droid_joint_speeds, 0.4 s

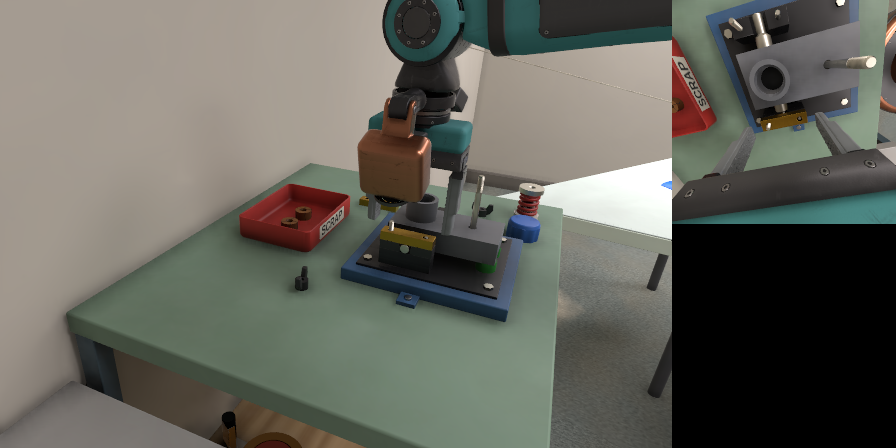R joints -10 9 91 0 80 -95, 739 120 942, 0 0 -100, -97 -26 0, 84. Camera 467 611 1190, 56 -71 -43, -77 -63 4

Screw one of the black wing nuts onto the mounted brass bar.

[-0.10, 0.15, -0.26, 0.00, 0.11, -0.08, 0.60]
